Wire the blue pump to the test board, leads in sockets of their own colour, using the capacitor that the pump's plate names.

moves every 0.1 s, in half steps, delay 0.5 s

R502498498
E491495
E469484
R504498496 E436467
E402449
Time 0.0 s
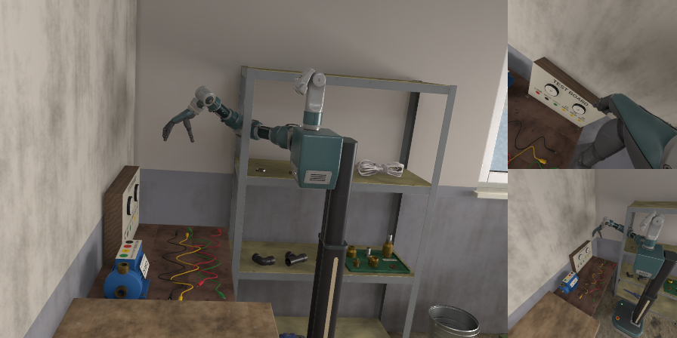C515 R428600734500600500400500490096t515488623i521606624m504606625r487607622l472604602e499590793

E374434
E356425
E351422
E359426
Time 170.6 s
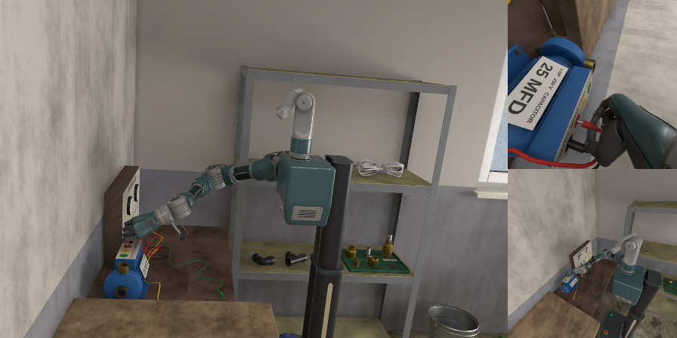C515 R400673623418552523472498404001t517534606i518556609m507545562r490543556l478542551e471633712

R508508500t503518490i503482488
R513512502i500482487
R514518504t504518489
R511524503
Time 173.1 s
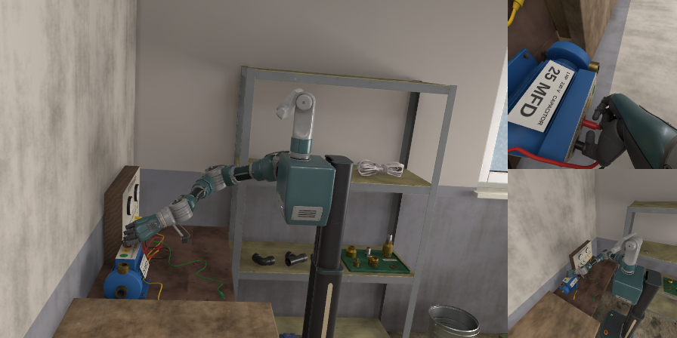C515 R402675623418552523472499404013t517527607i517567607m507543574r490540565l478539559e472634713

R532496495
R548496492496502495500
R560498486491506490500
R569502479484512482500
R572508474480516475500
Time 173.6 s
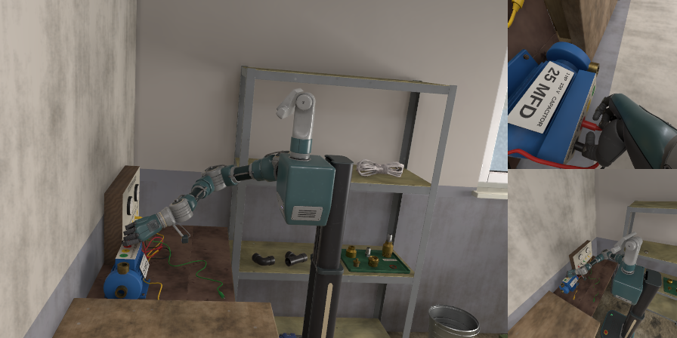C515 R403675622418552523472499404012t517528606i517566607m507543574r490540566l478539560e472634713

R568514471474520468500e503524482
R565520468471522465500e503526482
R557524468470522463500
R553528467469522461500
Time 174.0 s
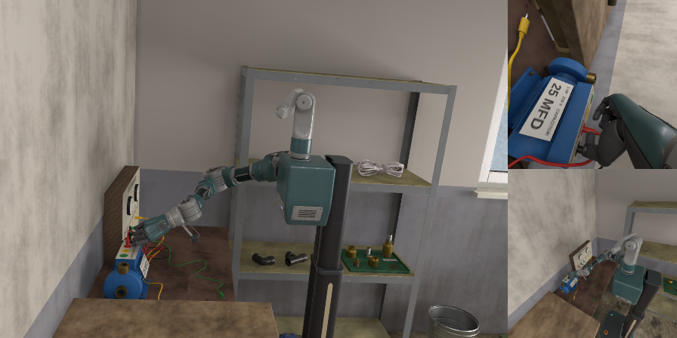C515 R415675620423559523468495405012t517528606i517566607m507543574r490540566l478539560e473637713

R545528468469522461500
R542530466468522464500
R536534468468522464500
R532538469470522463500
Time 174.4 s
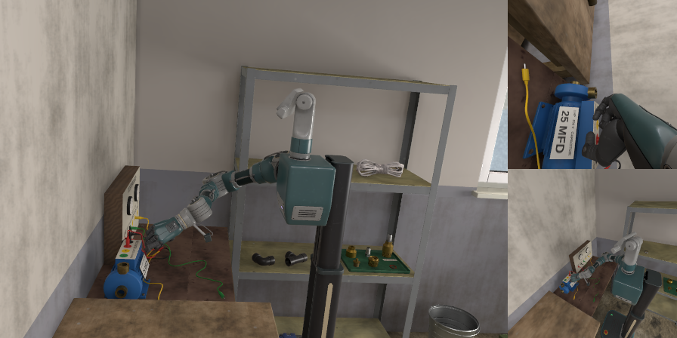C515 R429679614443580519452487413012t517528606i517566607m507543574r490540566l478539560e474643709

R526538469470522463500
R524540470468522464500
R522544470468522464500
R518546471470522463500
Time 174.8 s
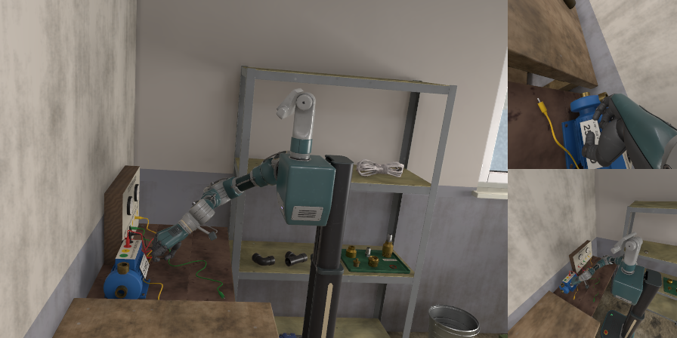C515 R438686607469595506435484426012t517528606i517566607m507543574r490540566l478539560e477651705

R512548471468522464500e527532492
R508550472468522464500
R502550480472520469500
R497546484477516473500
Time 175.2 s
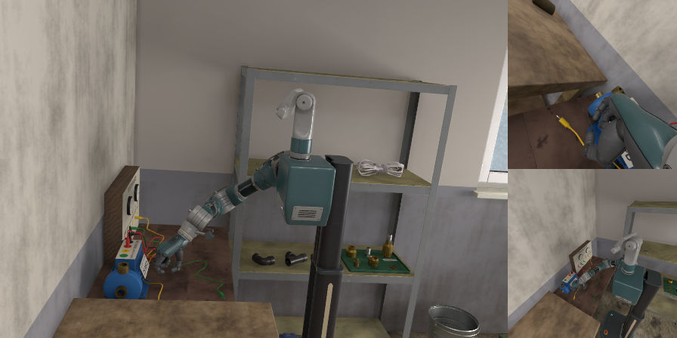C515 R444695600495599487420488441012t517528606i517566607m507543574r490540566l478539560e483660703

R492540488484510482500
R491532490491506490500
R494520495497504497500
hold
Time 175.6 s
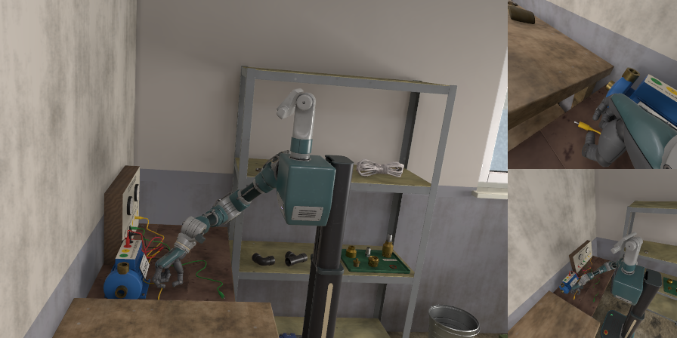C515 R446705594516592465411499455012t517528606i517566607m507543574r490540566l478539560e489666701

Rt501500500
hold
R499502498
R492514494502502501500
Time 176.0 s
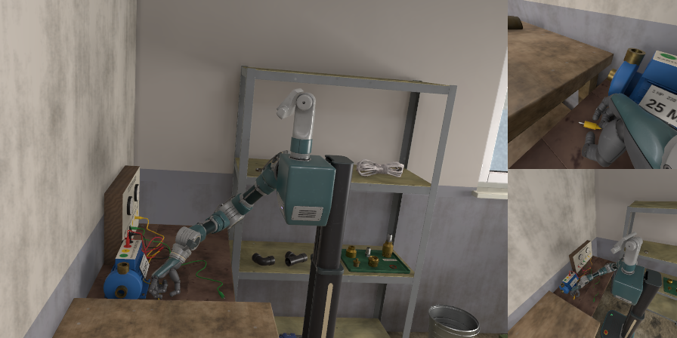C515 R445711592523587457408504460012t517528606i517566607m507543574r490540566l478539560e491669699

R484524490
R489526491502502501500
R494522495
R502518499
R502514499
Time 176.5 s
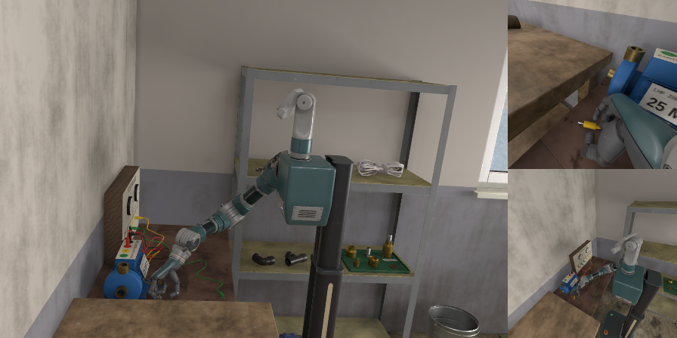C515 R444712592522588457408504461012t518528606i517566607m507543574r490540566l478539560e491669698

hold
hold
Ri500500501
Rt500505500i501496501
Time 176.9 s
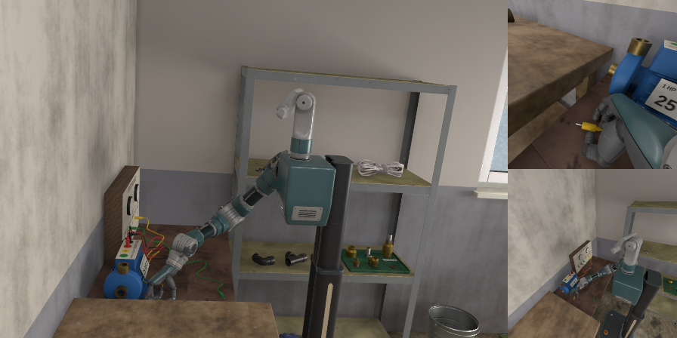C515 R442717591521588458408504462012t518528606i517566607m507543574r490540566l478539560e491670696

hold
R504502499i501495500
Ri500495500
Rt500501500i500495500
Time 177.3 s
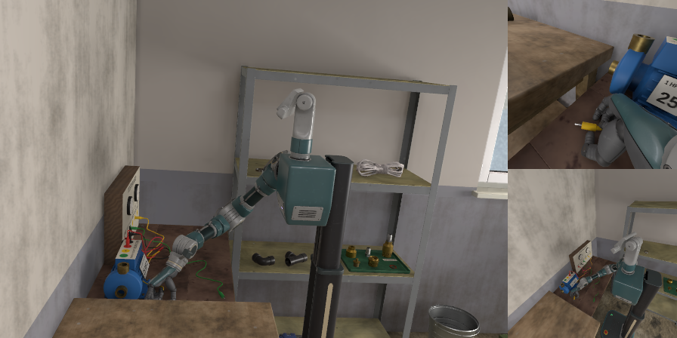C515 R442718591521588458408504462012t518528606i517566607m507543574r490540566l478539560e492671695

Rt500502500i500495500
Rt500503500i501495500
Rt500503498i500496498m500500499r500500499l501500499
Rt501509495i502492495m500500497r500500497l501500497
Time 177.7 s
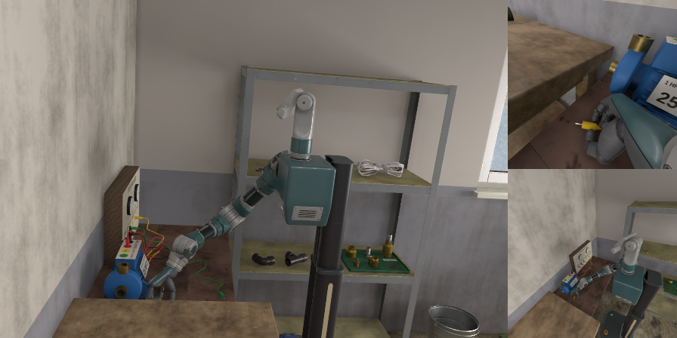C515 R442718591521588458408504462005t518532606i519561608m507543574r490540566l478539560e492671696

Rt501513493i502488493
Rt501509496i502492496m500500497r500500497
Rt500505498i500495499m500500497r500500497l501501497
R501500498m500500497
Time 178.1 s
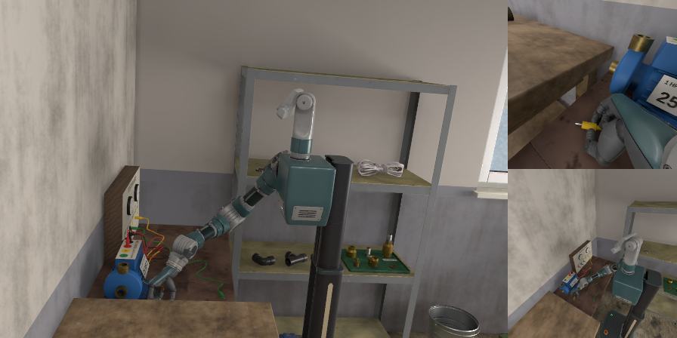C515 R442718591521588458408504462002t518533607i519557608m507543574r490540566l478539560e492671696

Ri500494498m500500497r500500497
Rt500507497i501493497m500500497r500501497l500500498
Rt501509496i502492496m500500497l500500498
R504498499t501510495i502491495m500500497r500501497l500500498
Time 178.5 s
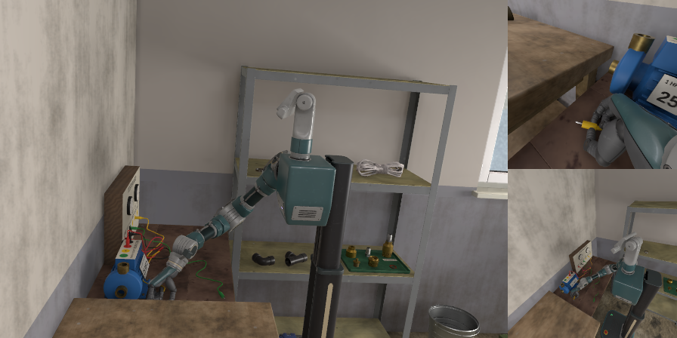C515 R442718591521588458408504462001t518534606i519557607m507543570r490540562l479539556e492671696

R508492500t501511494i502490494m500500497l500501498
R515480500t501510495i501491495m500501498r500501498
R519466501t500506497i500495498m500501498
R519468501m500501499r500501499l500501499
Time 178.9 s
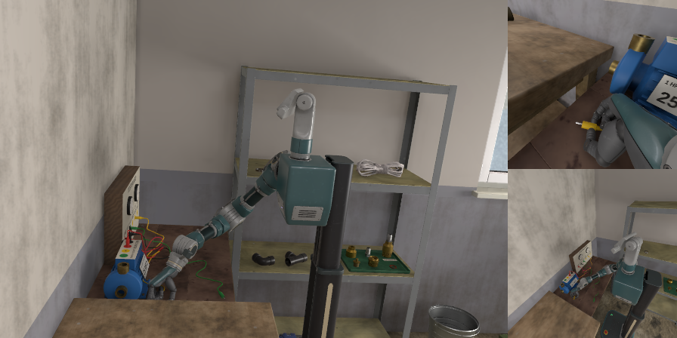C515 R442718591521588458408504462001t518534606i519556608m507544566r490541559l479540553e492671695

R511482501r499501499
Rt501506497
hold
hold
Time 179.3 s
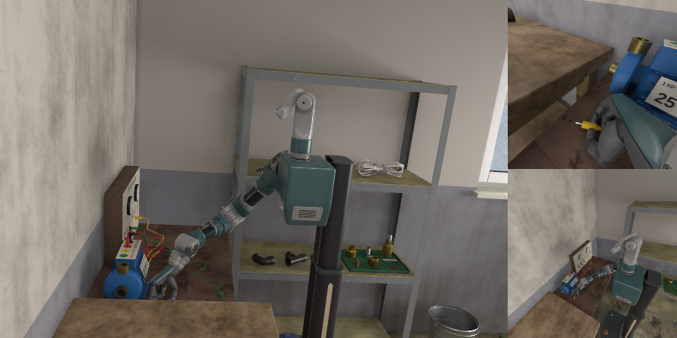C515 R444715591521588458408504462001t518534607i519556607m507544563r490541557l478541552e492671697

R498480499504498505500
R494458500507494510500e478480503
R488440502513490517500e466470504
R485434505518488524500e461464503
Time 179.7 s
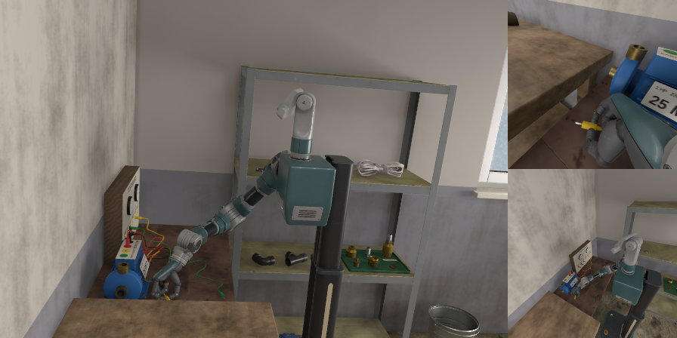C515 R446713592521588458408504462002t518534607i519556608m507545563r490542556l478542551e492671698

R480426510524484530500
R476422516528482536500
R472426519531480539500
R470432519531480539500
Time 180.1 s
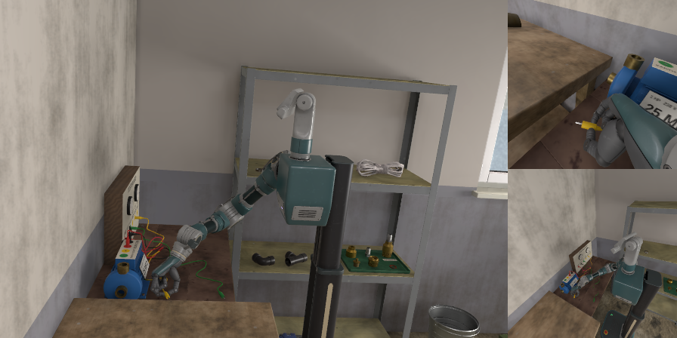C515 R444706592517591463409500458002t518534607i519556608m507545563r490542556l478542551e489667698

R471440521531480539500
R469444522531480539500
R469448522531478539500
R468452524531478539500
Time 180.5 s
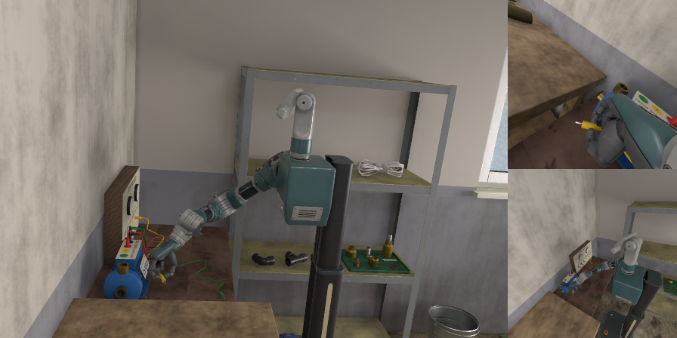C515 R438691596497598482417487446002t518534607i519556608m507545563r490542556l478542551e480658699

R468458524529480541500
R465460523529480541500e484458517
R463464522531480539500
R458470521531480539500
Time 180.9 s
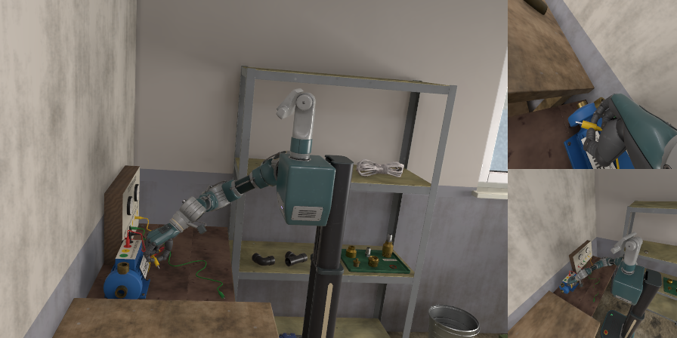C515 R430679602471596500431479431002t518534607i519556608m507545563r490542556l478542551e474649700

R456478520531480539500
R452484521529480539500
R452490515526482536500
R455500510521484529500i501494497r500501500
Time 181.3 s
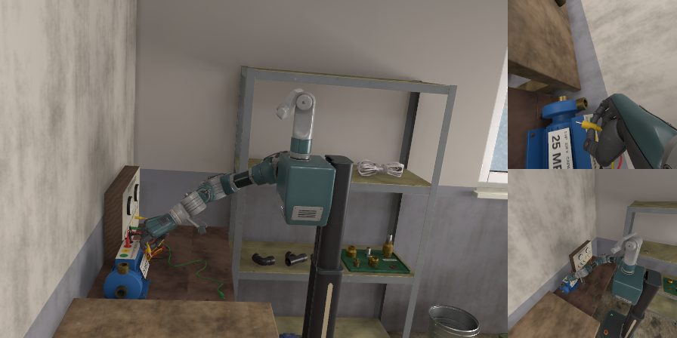C515 R422671607447584512446477419002t518534607i519556608m507545563r490542556l478542551e472643703

R459506504514490519500t500506497
R463508501507494510500
R479506498
hold
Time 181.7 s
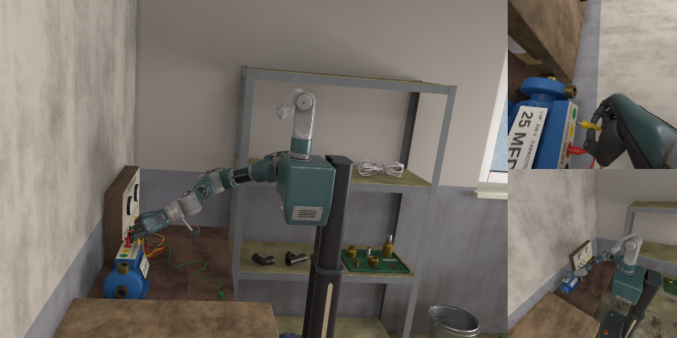C515 R410666612422560518466484407002t518534607i519556608m507545563r490542556l478542551e470636707

hold
hold
R504508499504500499500e495492497
R504518501507500496500
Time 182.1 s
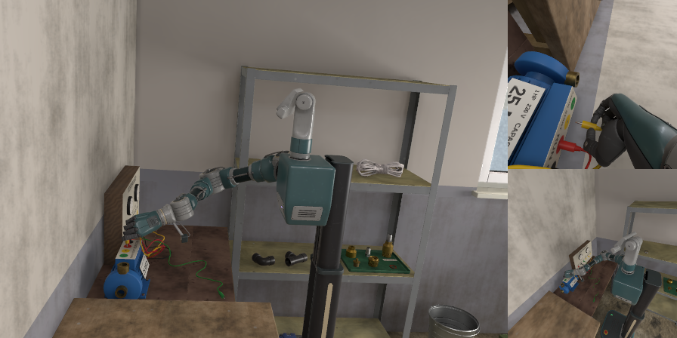C515 R402667613416551517473488405002t518534607i519556608m507545563r490543556l478542551e470636707

R502516499
R502512499504500499500
R503510497
R503512497
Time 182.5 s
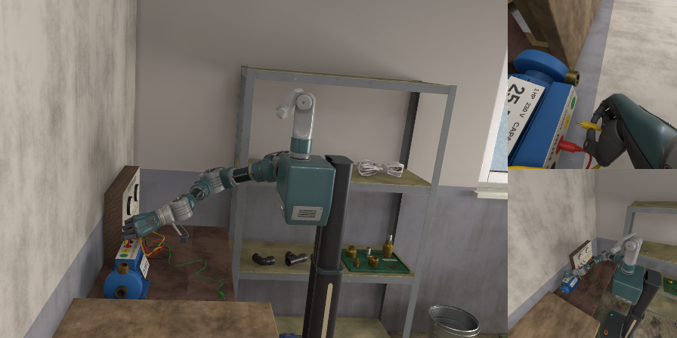C515 R402668613416551517473487405002t518534607i519556608m507545563r490543556l478542551e470636707

R501512498
R502512499t500506497i501493496
R502508499i501494497
Rt500507497i501493496
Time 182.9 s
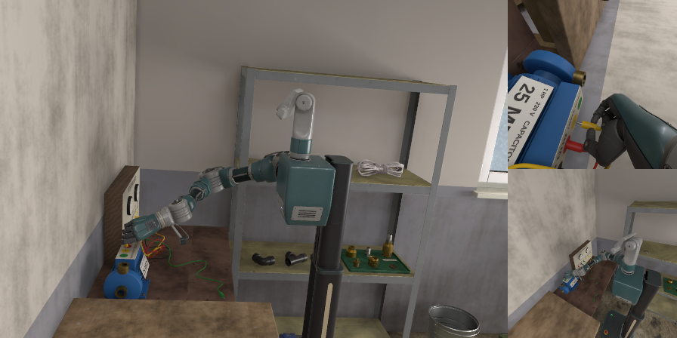C515 R402671613417552519473492404002t518534607i519556608m507545563r490543556l478542551e469635706

Rt501508496i502492495
Rt501509496i502491495
Rt502512494i503488493
R502508501t503517491i503484490
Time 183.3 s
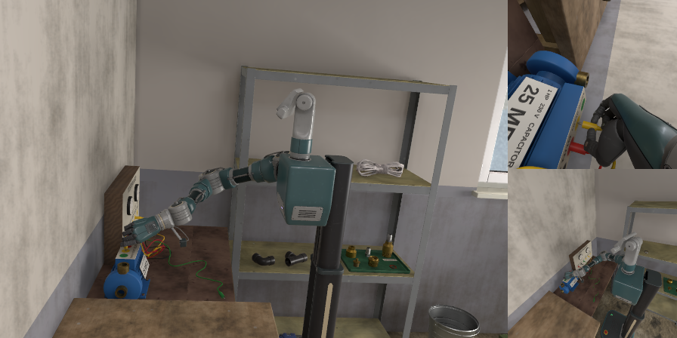C515 R402673613417552519473491404001t517534606i519556608m507545563r490543556l478542551e470636706

R503512503t503517490
R504518505t503518490i504483489
R504524505
R502526506
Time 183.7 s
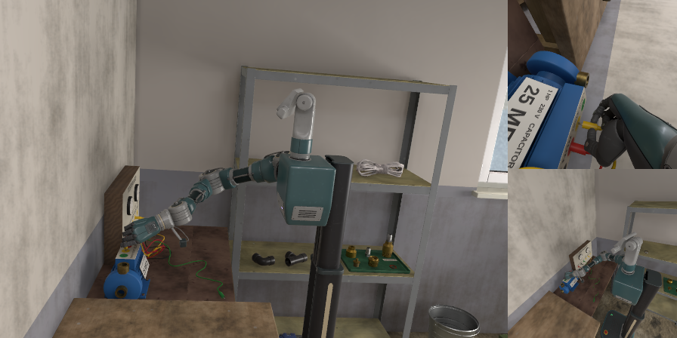C515 R402673613417552519473491404001t517534606i519556607m507545563r490543556l478542551e470637706

R502532508
R503538510
R503542511
R501538510
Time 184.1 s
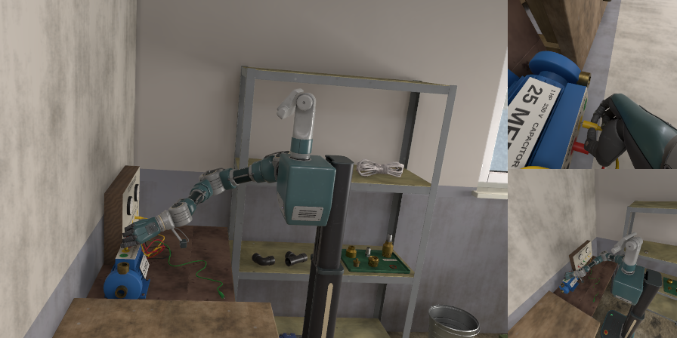C515 R402674613416551519473491404001t517535606i519557608m507545563r490543556l478542551e470638706

hold
R501532510503502497500
hold
R500528508t505515492i504482490
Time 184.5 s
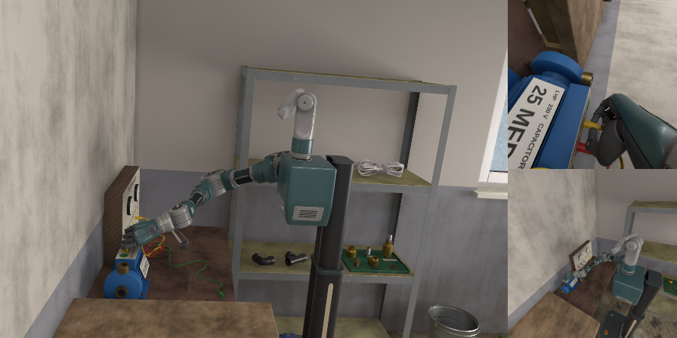C515 R402676614416551518473490404000t515536605i518558608m507545563r490543556l478542551e471639707

R501512504t504513493i503483491
R504494499t503510495i502487494
R504490499t501504498i501495498
Rt499500499i500501500
Rt498499499
Rt499498500i500502499
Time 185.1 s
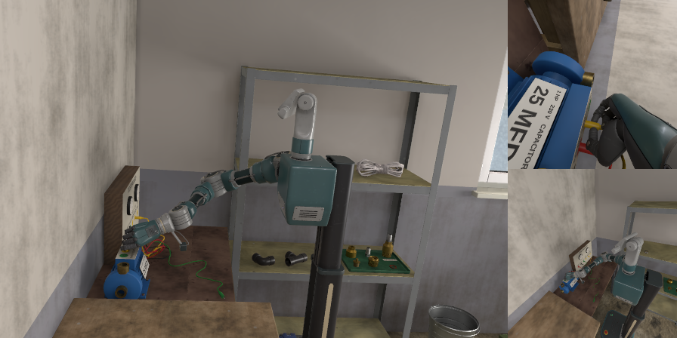C515 R402676614416551518473490404000t515537605i518558608m507545563r490543556l478542551e471639706

Rt499498500i500502500
Rt500494501i499506499m500500502r500499501l500499501
Rt501495501i499507499m500499506r500500503
Rt502496501r500499504l501498505
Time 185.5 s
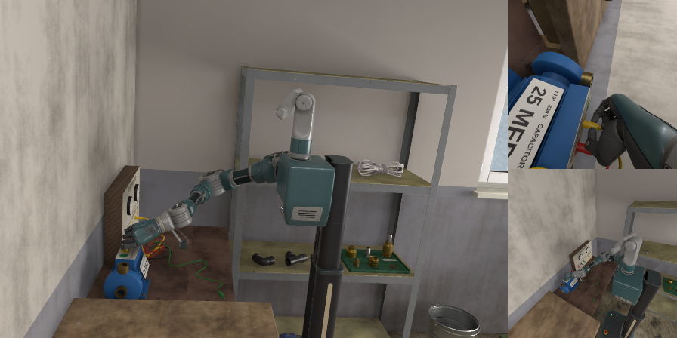C515 R402675614417552519472492404002t516535606i518559608m507545563r490543556l478542551e471638706

Ri500501500m499500506r500498507l501499503
Rt501499500m499500506l501499506
R503500497r500499504
R507500496m500500503r500500502l500499504
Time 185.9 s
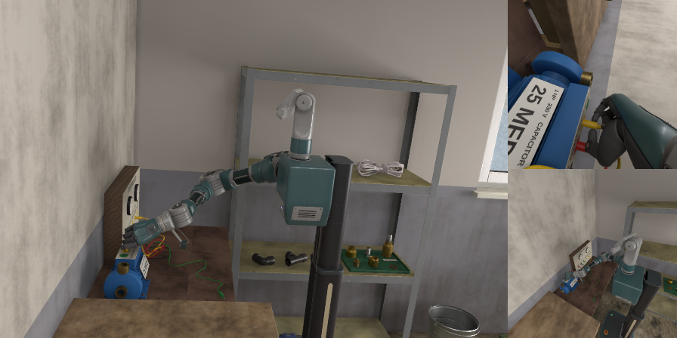C515 R402675614417552520472492404006t515533605i518562608m507545563r490543556l478542551e471638707

R520498496r500500502l500500502e501498502
R534496494m500500501l500500501e502498506
R551494495497502497500e504502507
R568496496493506490500
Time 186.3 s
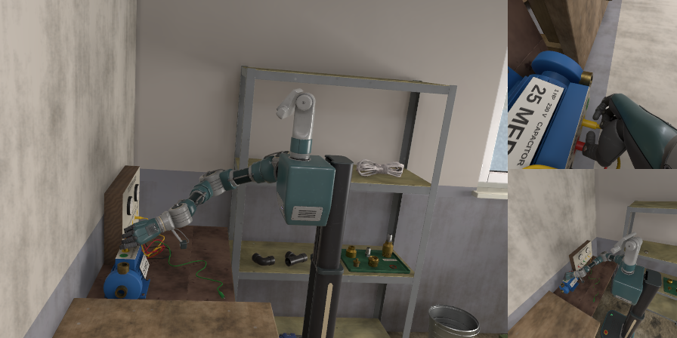C515 R402675614417552520472492404012t517528606i518566607m506544572r490540563l479540557e471638706

R585498497486510481500
R595502496482512474500
R604508498477516467500e517526507
R605512502474518464500e519528509
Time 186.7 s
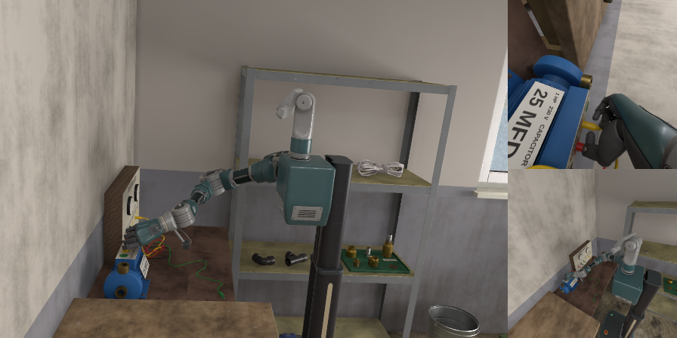C515 R407674613417552519472491404012t517528606i518566607m506544574r490540566l478539559e471638707

R603516502474518462500e524532509
R600520505474518462500e528536510
R596524506473520460500e531536513
R592526506471520461500e536538516
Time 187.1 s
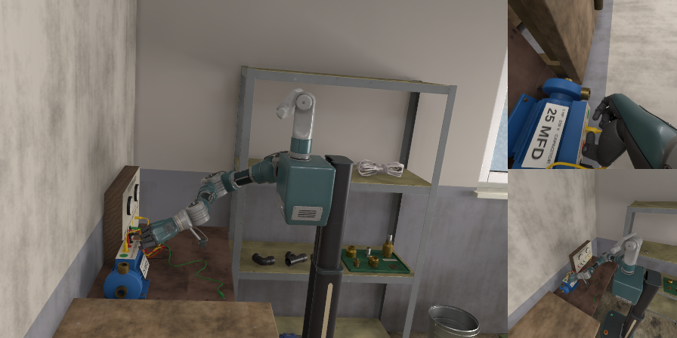C515 R425675613427566519464486408012t517528606i518566607m506543574r490540566l478539559e474643709

R588528507471520461500e542538521
R586532507471520461500e547538525
R584536508471520459500e551534530
R581540507471518459500
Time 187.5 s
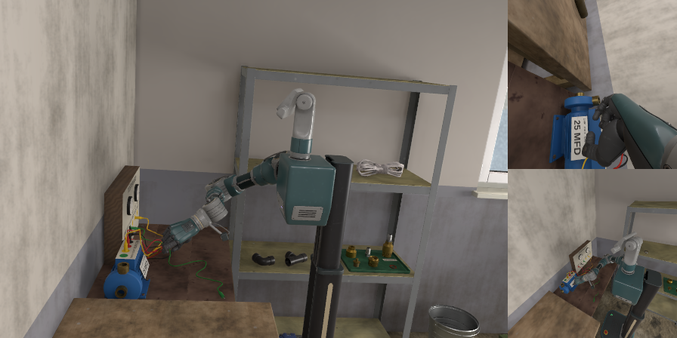C515 R447679614450586512448481417012t517528606i518566607m506543574r490540566l478539559e480650711

R576544508471518461500
R574548509471520461500
R569554508471520459500
R563560508473518460500
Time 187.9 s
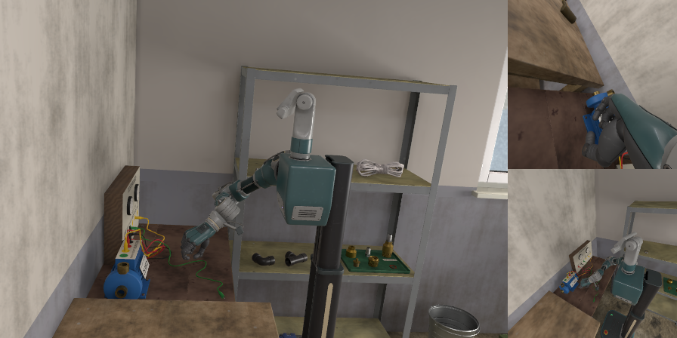C515 R466685615477597498431482430012t517528606i518566607m506543574r490540566l478539559e489658716

R550562508475516466500
R537560505479514471500
R523554501486510481500
R513546500493504490500
